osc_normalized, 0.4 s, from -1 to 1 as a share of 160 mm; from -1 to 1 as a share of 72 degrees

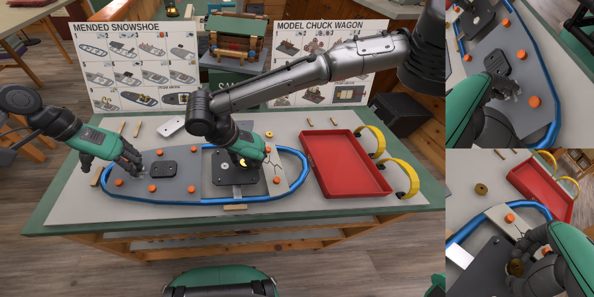R 410 -85 881, 0 -1 -100, 13 -99 1, 24, tips 16 27 124, 24 67 125, 6 67 125, -10 40 66, -21 39 60. L 398 265 883, 0 23 -97, 0 97 23, 96, tips 15 12 123, 21 -106 124, 4 -107 125, -13 -107 122, -28 -104 102. Base. Head -3 43. Camera 140 -6 1275, 63 -4 -78, -6 -100 1

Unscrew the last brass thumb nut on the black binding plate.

[0.007, -0.007, 0.001, 0.001, 0.002, 0.230, 0.86, 0.001, 0.003, 0.001, 0.000, -0.023, 0.000, 0.000, 0.003, -0.001, 0.000, 0.000, 0.000, 0.000, 0.000, 0.000, 0.000, 0.000, 0.000, 0.000, 0.000, 0.000, -1.00, 0.000, 0.000, 0.000, 0.000, 0.000, 0.000, 0.000, 0.000, 0.000, 0.000, 0.000, 0.000, 0.000, 0.000, 0.000, 0.000, 0.000, 0.000, 0.000, 0.000]
